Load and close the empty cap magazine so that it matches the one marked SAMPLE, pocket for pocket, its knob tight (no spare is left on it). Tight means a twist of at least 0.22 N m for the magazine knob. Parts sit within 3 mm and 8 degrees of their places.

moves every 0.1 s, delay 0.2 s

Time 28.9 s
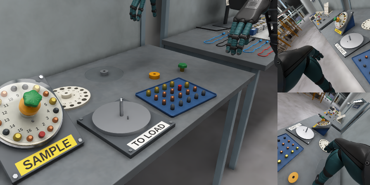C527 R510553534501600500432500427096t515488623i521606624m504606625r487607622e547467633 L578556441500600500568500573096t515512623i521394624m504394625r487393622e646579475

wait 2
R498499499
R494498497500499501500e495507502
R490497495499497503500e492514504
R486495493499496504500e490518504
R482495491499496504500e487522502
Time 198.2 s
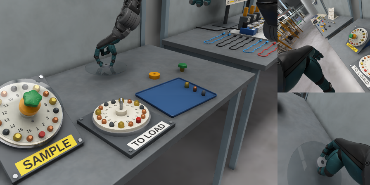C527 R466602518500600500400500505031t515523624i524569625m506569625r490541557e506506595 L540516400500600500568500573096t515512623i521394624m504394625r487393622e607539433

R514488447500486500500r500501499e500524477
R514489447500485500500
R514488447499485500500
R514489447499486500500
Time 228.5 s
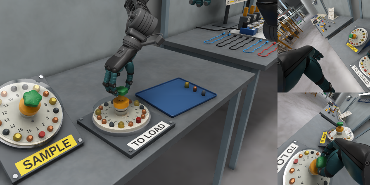C527 R488592434501600500421501439035t514520624i524571625m505570625r490542557e500531541 L540516400500600500568500573096t515512623i521394624m504394625r487393622e607539433

hold
Rt503522494i498488497m501490496r500501499
Rt501508499i499496499m500496499r500500499
Rt500499500i500501500m500501500r500499500
R501501500t500497500i500503500m499503500r500499501
Rt500496500i500505500m500505500r500500501
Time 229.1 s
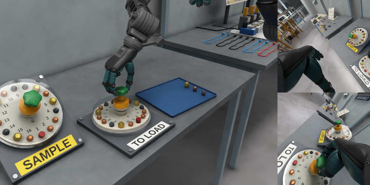C527 R488592434501600501420501440037t514519624i524571625m505571625r490543556e501532540 L540516400500600500568500573096t515512623i521394624m504394625r487393622e607539433

Rt501488500i500514500m500514500r500499504
Rt501491500i500511500m501512500r500499505
Rt501495500m501507500r500498506
Ri500501500r500499505
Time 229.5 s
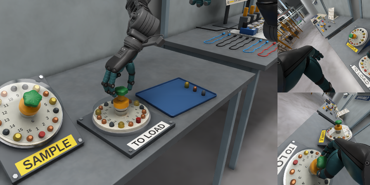C527 R488592434501600501420501440055t514511624i524581626m505581625r490541559e501532540 L540516400500600500568500573096t515512623i521394624m504394625r487393622e607539433

Rr500500504
R498500499
R491500495
R486499490499500501500r500500501
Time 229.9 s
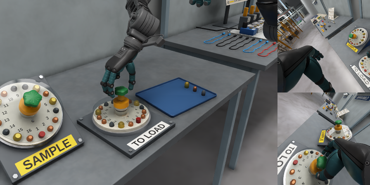C527 R488592434501600501420501440061t515509624i524585625m506585625r490540565e501532540 L540516400500600500568500573096t515512623i521394624m504394625r487393622e607539433

R491499487499496501500
R499500486499492500500t500504500
R501499484500490500500t502509500
R498499483499490500500t502512501
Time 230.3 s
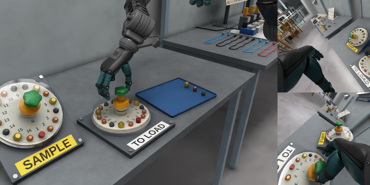C527 R485592431500600500422501437069t513501624i524585625m506585625r490540566e500531538 L540516400500600500568500573096t515512623i521394624m504394625r487393622e607539433

R494499485499490501500t501514500
R490499489500490501500t498516500
R487499494500490501500t495516500
R486499498500490501500t491514500
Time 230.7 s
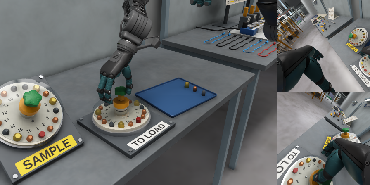C527 R485592425501600500432500427066t521503624i524585625m506585625r490540566e499530534 L540516400500600500568500573096t515512623i521394624m504394625r487393622e607539433

R487500503500490500500t489507500
R490501506500489500500t488500500
R493502510500489500500t490495500e490490510
R497503512500489500500t493491500e490490512
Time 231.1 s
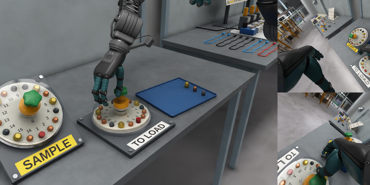C527 R481591423500600499442500418047t518522624i524585625m506585625r490540566e497528533 L540516399500600500568500573096t515512623i521394624m504394625r487393622e607539433

R502503513501489500500t496488500
R507503512501490499500t499486500
R512502510500490499500t503485500
R514502508500490499500t506486500
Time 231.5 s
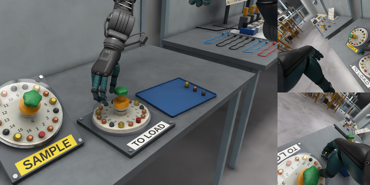C527 R479591427500600500456500410051t507519623i524585625m506585625r490540566e493524537 L539516400500600500568500573096t515512623i521394624m504394625r487393622e607539433

R518502505500490499500t508489500
R519501500500490500500t511494501
R518501496499490500500t511499501
R517500492499490499500t511502501
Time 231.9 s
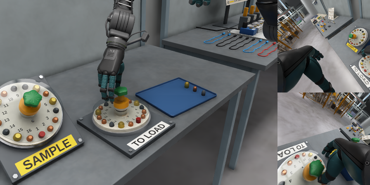C527 R484592430500600500469500405067t508503623i524585625m506585625r490540566e492522541 L539516400500600500568500573096t515512623i521394624m504394625r487393622e607539433

R515500489499490499500t510506501
R512500486499490499500t507509501
R506499485500490500500t503511500
R501499487500490500500t499513500
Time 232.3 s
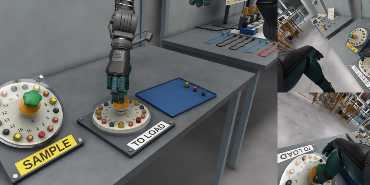C527 R490592427500600500483500401071t519499624i524585625m506585625r490540566e491521540 L540516400500600500568500573096t515512623i521394624m504394625r487393622e607539433

R497499488499489500500t496513500
R493498490499489500500t494512500
R489499495500490501500t490509500
R487500499500490501500t487503500
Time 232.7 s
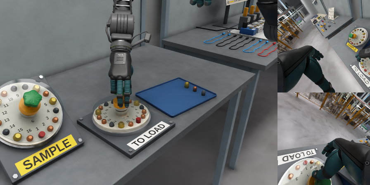C527 R491592422501600499498499400060t527510624i524585625m506585625r490540566e490520534 L540516400500600500568500573096t515512623i521394624m504394625r487393622e607539433

R488501504500489500500t488497501
R490503509501489500500t487492501
R494503513501489500500t490488501
R498504515501489500500t494484500
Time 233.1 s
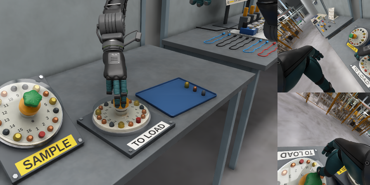C527 R487591421501600499512499401047t517523623i524585625m506585625r490540566e489518531 L540516399500600500568500573096t515512623i521394624m504394625r487393622e607539433

R502504516500490500500t499483500
R506503516500490500500t504485500
R511502514500490499500t507489500
R513502511500490499500t509494501
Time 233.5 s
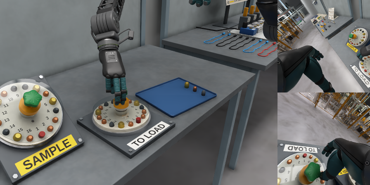C527 R486592426500600499526499403059t505510623i524585625m506585625r490540566e488516533 L539516399500600500568500573096t515512623i521394624m504394625r487393622e607539433

Rt510498501
R505501502t510503501
Rt509506501
Rt507508501
